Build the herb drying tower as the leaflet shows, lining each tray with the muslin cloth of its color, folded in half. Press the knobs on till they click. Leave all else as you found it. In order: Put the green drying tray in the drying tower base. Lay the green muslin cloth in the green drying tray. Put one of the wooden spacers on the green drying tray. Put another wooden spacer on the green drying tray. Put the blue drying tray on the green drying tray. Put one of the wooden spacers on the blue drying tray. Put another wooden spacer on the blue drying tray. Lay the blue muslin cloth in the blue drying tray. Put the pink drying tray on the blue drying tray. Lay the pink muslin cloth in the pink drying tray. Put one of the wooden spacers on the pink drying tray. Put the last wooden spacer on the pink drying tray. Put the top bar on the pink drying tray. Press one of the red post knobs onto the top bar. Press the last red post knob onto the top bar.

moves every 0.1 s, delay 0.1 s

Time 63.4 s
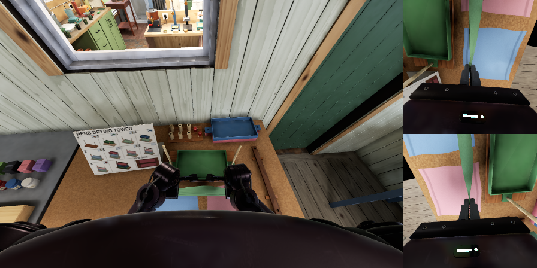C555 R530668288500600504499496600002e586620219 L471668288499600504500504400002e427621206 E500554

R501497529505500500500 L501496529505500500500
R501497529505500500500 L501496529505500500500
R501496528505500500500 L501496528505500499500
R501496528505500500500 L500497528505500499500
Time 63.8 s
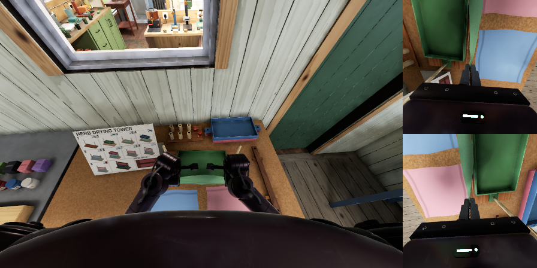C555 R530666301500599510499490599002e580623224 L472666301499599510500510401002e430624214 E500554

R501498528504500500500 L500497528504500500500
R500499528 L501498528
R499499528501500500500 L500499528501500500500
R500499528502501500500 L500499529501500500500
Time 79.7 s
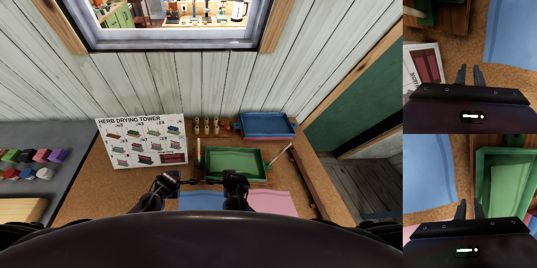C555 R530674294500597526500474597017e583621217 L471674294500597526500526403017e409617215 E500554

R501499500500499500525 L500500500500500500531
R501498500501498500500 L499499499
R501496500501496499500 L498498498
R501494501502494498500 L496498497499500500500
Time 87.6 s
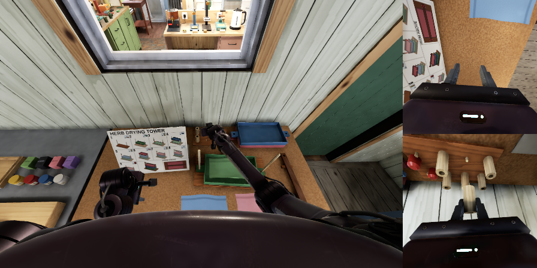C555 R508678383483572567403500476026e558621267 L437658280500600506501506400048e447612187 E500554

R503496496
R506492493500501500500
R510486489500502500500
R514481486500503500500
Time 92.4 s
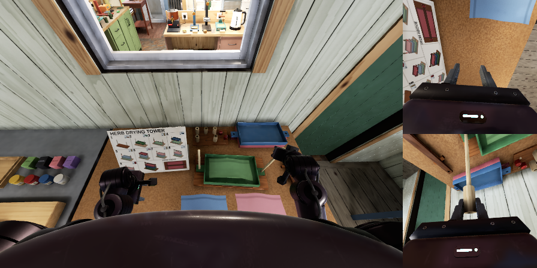C555 R593642323528572564408500539026e568619200 L437658281500600506501506400048e447613189 E500554

hold
hold
R499502499
R499506499
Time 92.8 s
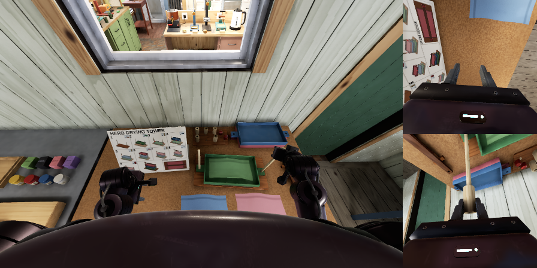C555 R593643323528572564408500539026e567619200 L437658281500600506501506400048e447613189 E500554

R500511499
R500516499
R499520499
R499524499
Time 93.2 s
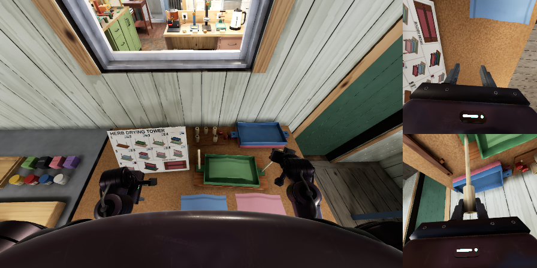C555 R593649323528572564408500539026e569618199 L437658281500600506501506400048e447613189 E500554

R500525499
R499525499
R499524499
R500524499
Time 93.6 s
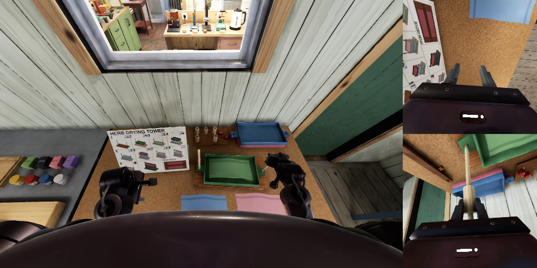C555 R593660323528572564408500539026e570617198 L437658281500600506501506400048e447613189 E500554

R500521499
R499517499
R499512499
R499508499
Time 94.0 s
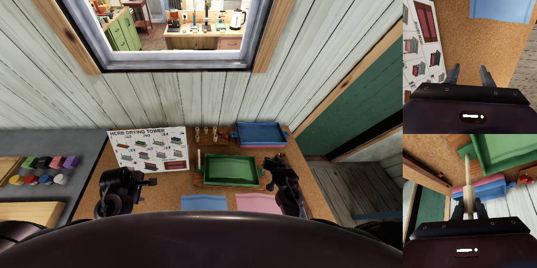C555 R593669323528572564408500539026e569618199 L437658281500600506501506400048e447613188 E500554

hold
hold
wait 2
R500500499
R500504499e503503499 L500504499e499505501
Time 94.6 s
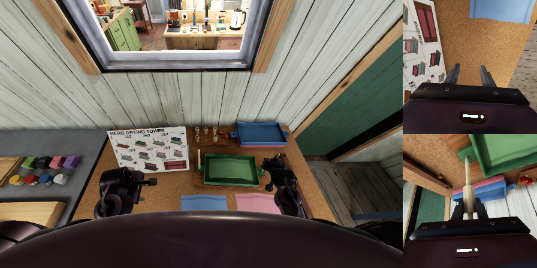C555 R593671323528572564408500539026e569618199 L437658281500600506501506400048e447613189 E500554

R500511499e503511499 L500511499e499512501
R500518499e501518500 L500518499e500519501
R499523499e500521500 L499524499e501521500
R499525499e500521501 L499526499e501521500
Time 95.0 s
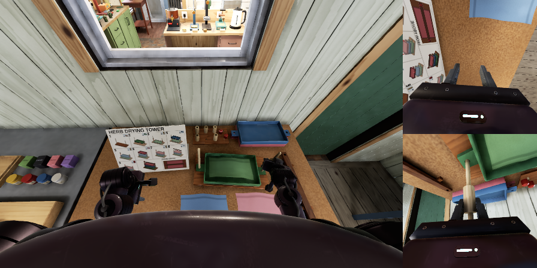C555 R593671323527572564408500539026e570618200 L437659281500600506501506400048e447613189 E500554

R500522499e500521500 L500523499e500521500
R500521499e500521500 L500521499e500521500
R500520499e500521500 L499520499e500521501
R500519499e500520500 L499520499e500521501
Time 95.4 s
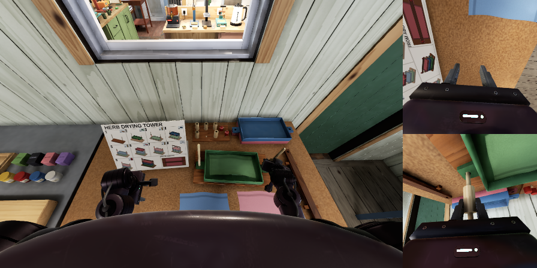C555 R593672323528572564408500539026e570618200 L437660281500600506501506400048e447612188 E500554

R500519499e500520500 L500519499e500521501
R499516499e500520499 L500516499e499521501
R499508499e500515499 L500509499e499517501
hold
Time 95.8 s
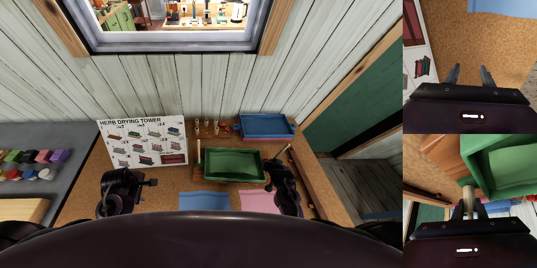C555 R593672323527572564408500539026e570618199 L437659281500600506501506400048e447612188 E500554

hold
R500500499
hold
hold
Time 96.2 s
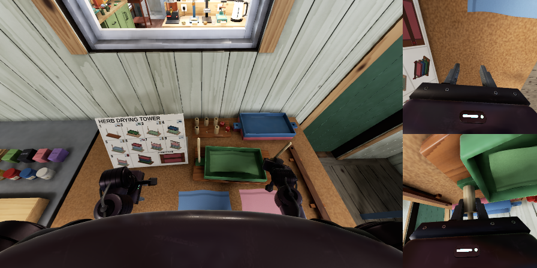C555 R593670323528572564408500539026e570618199 L437658281500600506501506400048e447613189 E500554

R500500500500500500516
hold
hold
R499499499
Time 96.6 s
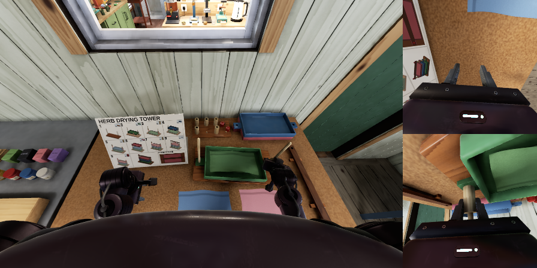C555 R593671323527572564408500539026e570618200 L437658281500600506501506400048e447613189 E500554

hold
hold
hold
hold
R499496496
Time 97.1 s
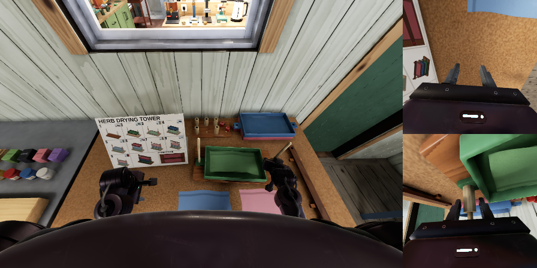C555 R593671323527572564408500539042e570618199 L437658281500600506501506400048e447613189 E500554

R497492492
R495487488
R492483484500499500500
R488480483500498500500
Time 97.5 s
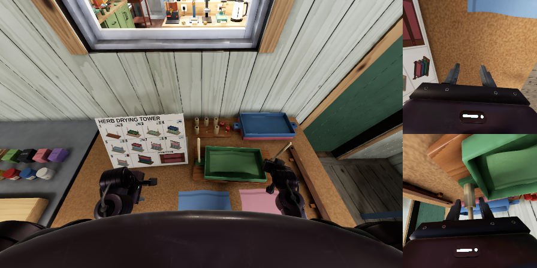C555 R591666320527572564408500539042e570616196 L437658281500600506501506400048e447613188 E500554

R483480484500496500500
R478483488500492500500
R474487492500488500500
R471489495500487500500
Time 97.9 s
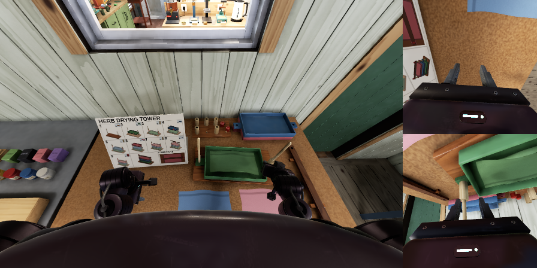C555 R583658314521572566405501530042e569611188 L437658281500600506501506400048e447613189 E500554

R470490496500487501500
R470491497500487501500
R470491499501487500500
R470493503501487500500
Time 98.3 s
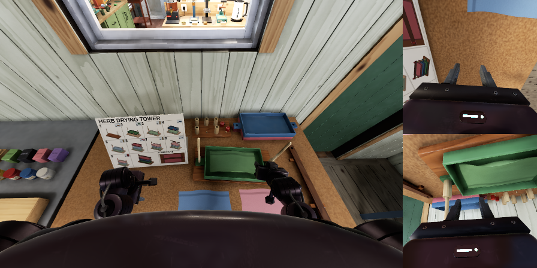C555 R570654312507572569401500510042e572607185 L437658281500600506501506400048e447613189 E500554

R470496510500487500500
R470499518500488500500
R470502523500490500500
R469503524500490500500
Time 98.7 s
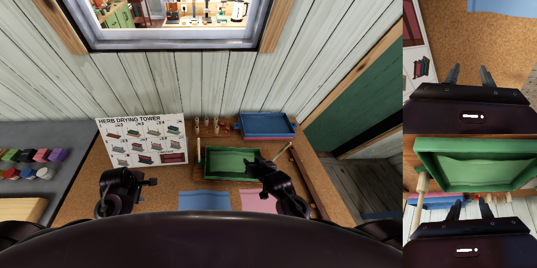C555 R557653318495572569400500492042e575610190 L437658281500600506501506400048e447613189 E500554

R469502524500489500500
R470502525500489501500
R470503525500490501500
R470503524500490500500
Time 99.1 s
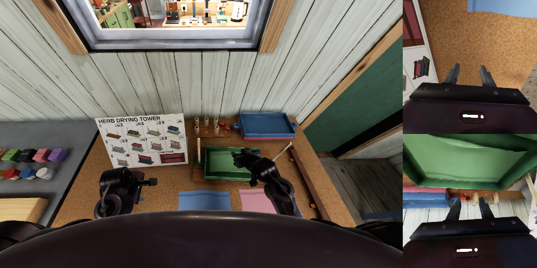C555 R543655329483572568403500476042e574619203 L437658281500600506501506400048e447613188 E500554

R470503524500489500500
R471503524500490500500
R471504524500492500500
R472506524500494500500
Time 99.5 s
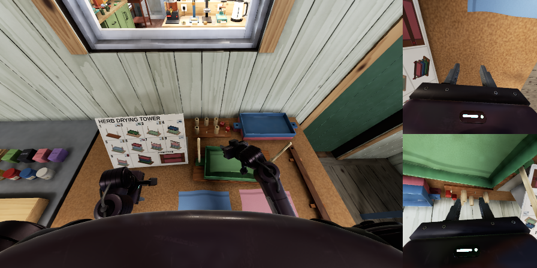C555 R532656339475572565407500463042e571625218 L437658281500600506501506400048e447612188 E500554

R473507525500496501500
R474507525500496501500
R474508525500496500500
R473508525501497500500
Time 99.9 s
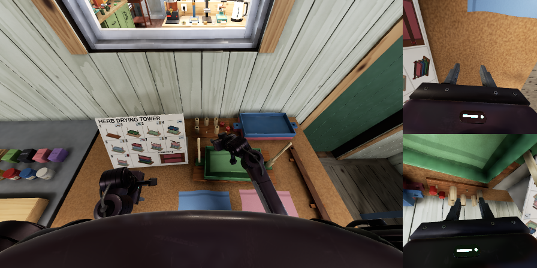C555 R518660352469572562411500455042e566627232 L437658281500600506501506400048e447612188 E500554

R474508525501497500500
R475508525500496500500
R474508525500496500500
R474508525500497500500
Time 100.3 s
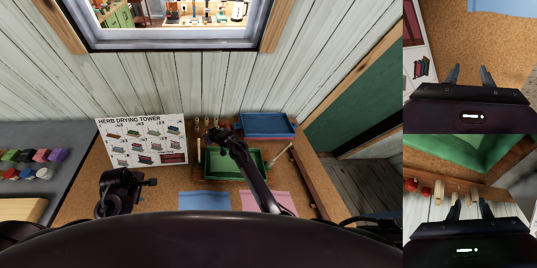C555 R506664364465572560413500450042e561627246 L437658281500600506501506400048e447612188 E500554

R476509525500497500500
R478513524
R481517522500498500500
R486518518
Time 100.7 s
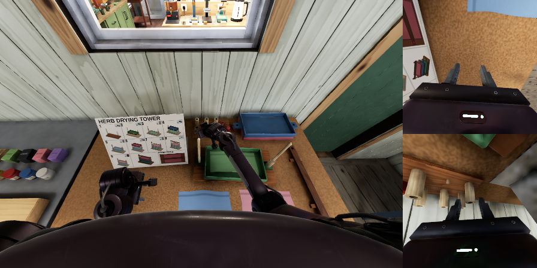C555 R495670375463572558415500447042e555623260 L438658280500600506501506400048e447612188 E500554

R490517514
R494513510
R497508506
R498503502
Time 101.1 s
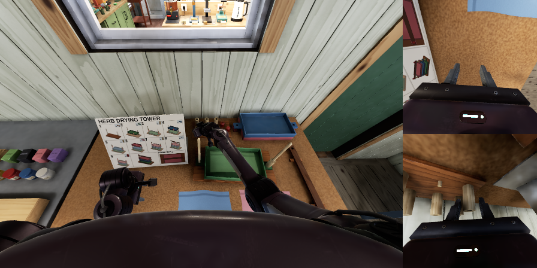C555 R491677381463572558416500446042e550619269 L438658280500600506501506400048e447612187 E500554

hold
hold
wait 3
R502500499
hold
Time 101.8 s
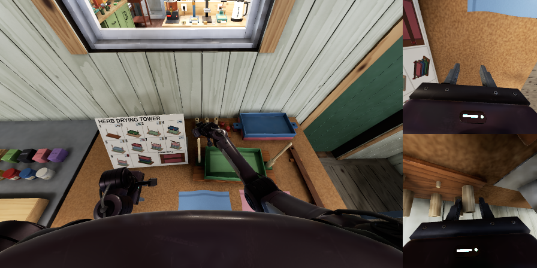C555 R491677382463572558416500446042e549618270 L438658280500600506501506400048e447612188 E500554

hold
hold
R500499499501500500495
hold
hold
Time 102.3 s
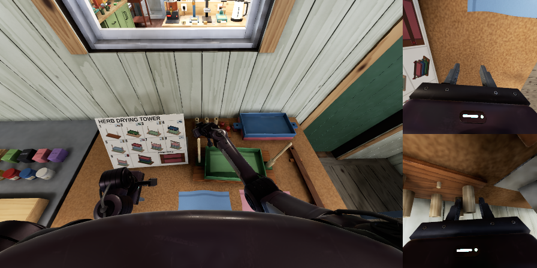C555 R491678382463572559416500446042e549619270 L438658280500600506501506400048e447612188 E500554

hold
R501499499500500500495
hold
R501499499500500501495
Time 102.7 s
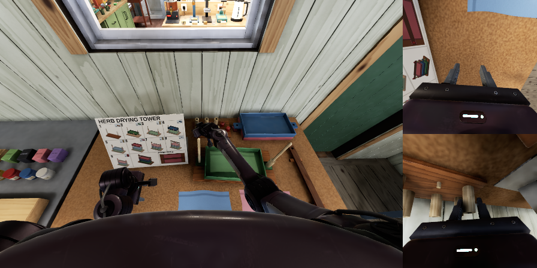C555 R491678382463572559416500446032e549619270 L438658280500600506501506400048e447612188 E500554

hold
R500499499500500500495
hold
hold
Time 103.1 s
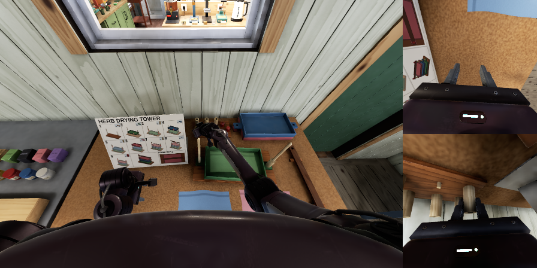C555 R491678382462572559416500446027e549619270 L438658280500600506501506400048e447612188 E500554

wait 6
R500498499
hold
hold
hold
Re504498504
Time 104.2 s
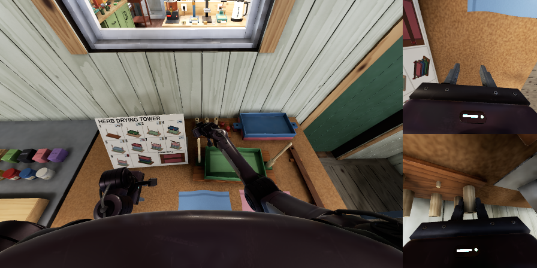C555 R491677382463572559416500446026e549619270 L438658280500600506501506400048e447612188 E500554

Re513495510
Re518493514
Re519492515
Re518490516
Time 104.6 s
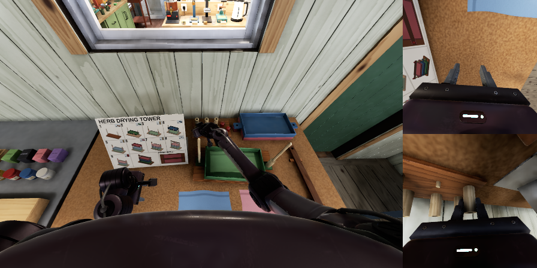C555 R491678382463572559416500446026e554617273 L438659280500600506501506400048e447612188 E500554

Re516489516
Re514488516
Re513486517
Re512485517
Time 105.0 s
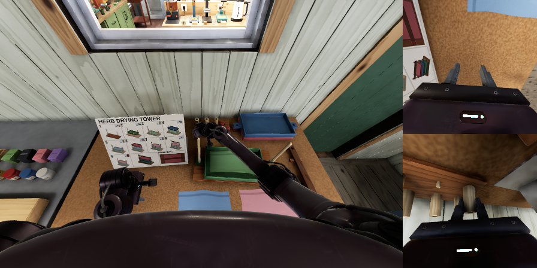C555 R491678382463572559416500446026e562613279 L438659280500600506501506400048e447612187 E500554

Re510485517
Re508484517
Re506482516
Re504482516
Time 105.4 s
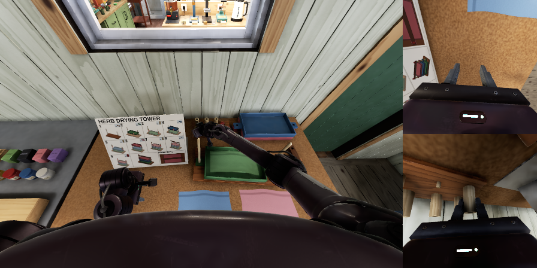C555 R491678382463572559416500446026e567606286 L438658280500600506501506400048e447612187 E500554

Re503482516
Re501482516
Re499481515 L500499499
Re498480514
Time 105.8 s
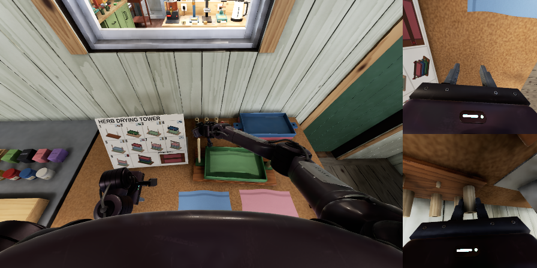C555 R491678382463572559416500446026e569598293 L438658280500600506501506400048e447612187 E500554

Re496480514
Re495482512
R500495499
R500490499
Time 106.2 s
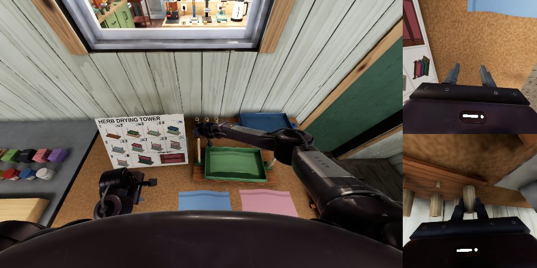C555 R491678382463572559416500446026e568590298 L437658280500600506501506400048e447612187 E500554

R501484498
R503478498e510488504
R508473496e517485504
R514472494e523485501
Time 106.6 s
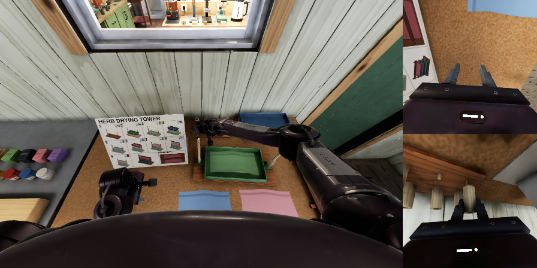C555 R491671381463572559416500446026e572586300 L437658280500600506501506400048e447612187 E500554

R518472492
R520472492
R518473491
R515472490
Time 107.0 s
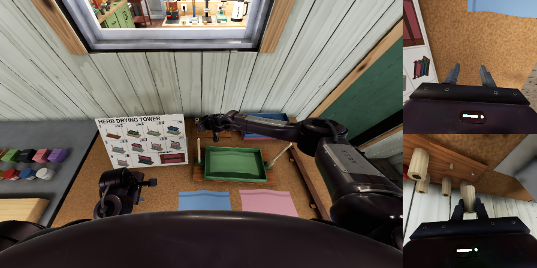C555 R498659378463572559416500446026e584579299 L437658280500600506501506400048e447612187 E500554

R509470488
R504469486e514484498
R501469485
R501468485
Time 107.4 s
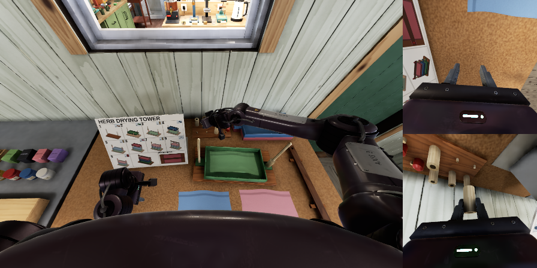C555 R503646374462572559416500446026e593573297 L437658280500600506501506400048e447612187 E500554

R501468486
R501469486
R500468485
R500468485e506485499
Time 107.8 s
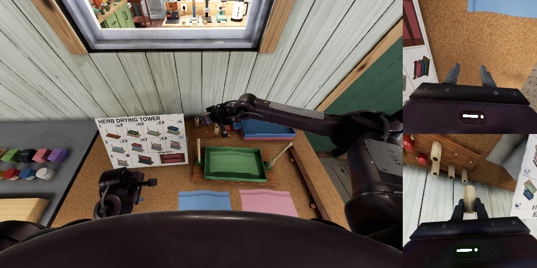C555 R503634368462572559416500446026e598568295 L437658280500600506501506400048e447612187 E500554

R500468485e505483500
R500470484
R498474480
R496478476500501500500
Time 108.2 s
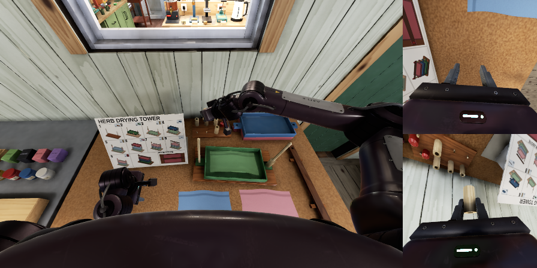C555 R504618361462572559416500446026e601561294 L437658280500600506501506400048e447612187 E500554

R494483472500502500500
R492486470500502500500
R491487469500502500500
R491489468500502499500e490490509
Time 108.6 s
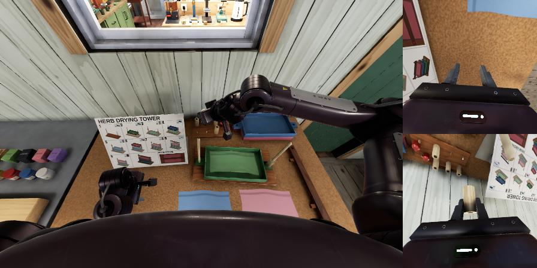C555 R502611351463572559415500448026e601559295 L437658280500600506501506400048e447612188 E500554

R491493468e488488509
R492498469499501500500e490491508
R493503472e491495508
R494505477500500500500
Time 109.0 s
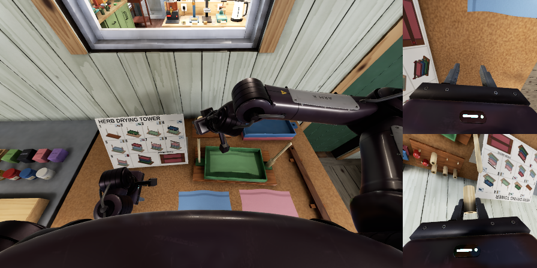C555 R498608336465572560413500450026e597555298 L437659280500600506501506400048e447612188 E500554

R496505482
R497503488
hold
R500500497
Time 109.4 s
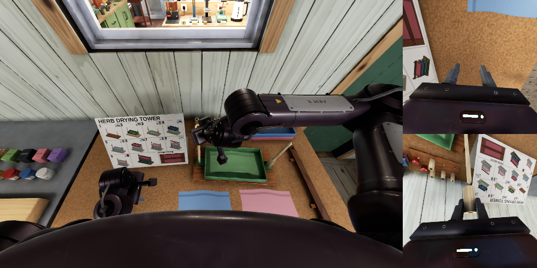C555 R496609328465572560413500450026e593554300 L437658280500600506501506400048e447612188 E500554

hold
hold
R500500499
R500501499
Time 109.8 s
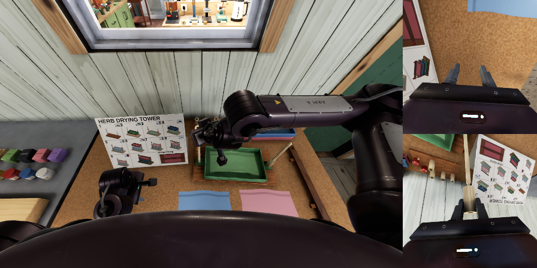C555 R496609328465572560413500450026e593554300 L437658280500600506501506400048e447612188 E500554

R500503499
R500504499
R500505499
R500506499
